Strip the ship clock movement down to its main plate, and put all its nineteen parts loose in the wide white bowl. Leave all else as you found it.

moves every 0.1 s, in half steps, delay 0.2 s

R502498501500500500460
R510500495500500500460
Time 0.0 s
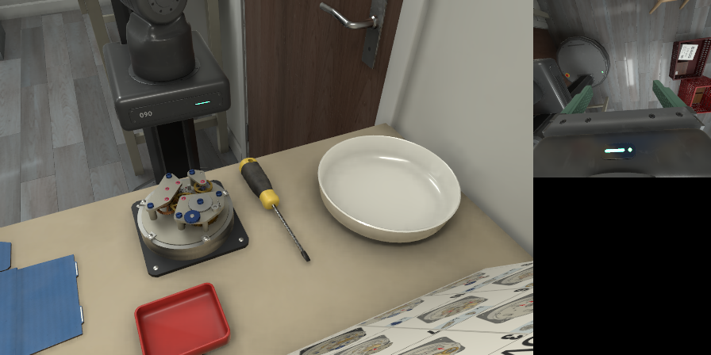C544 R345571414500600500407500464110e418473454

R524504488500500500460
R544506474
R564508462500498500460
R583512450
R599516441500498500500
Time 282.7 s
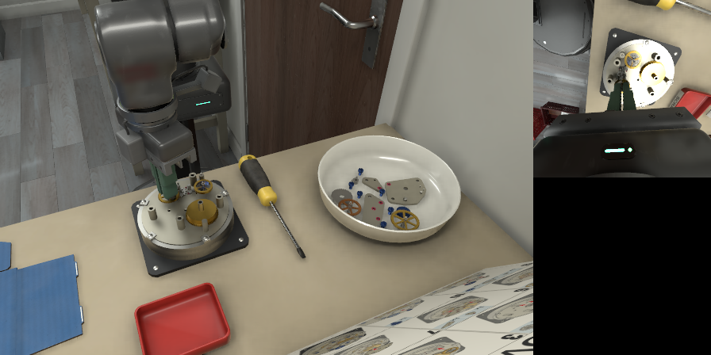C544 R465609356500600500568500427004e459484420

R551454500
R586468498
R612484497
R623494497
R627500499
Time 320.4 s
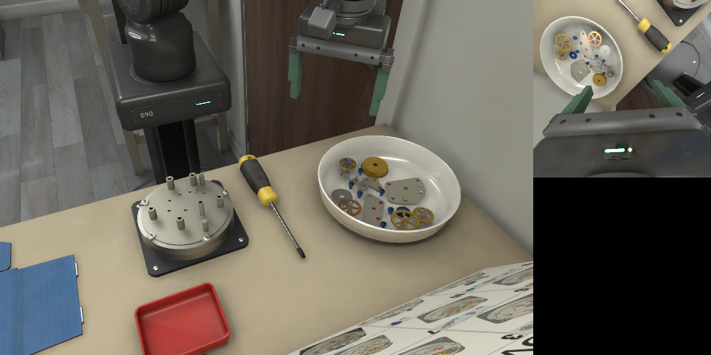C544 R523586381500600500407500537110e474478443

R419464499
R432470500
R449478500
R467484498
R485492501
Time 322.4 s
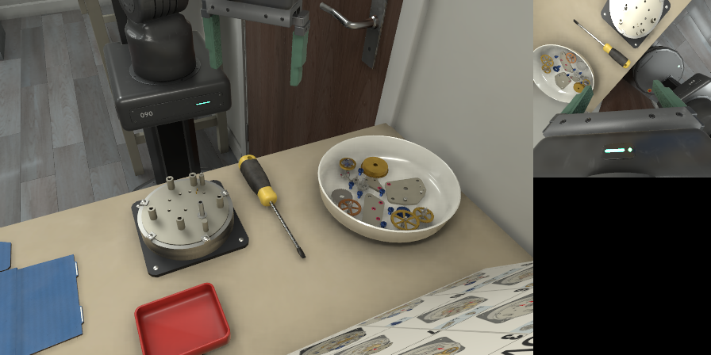C544 R496575380500600500407500537110e458472452

done
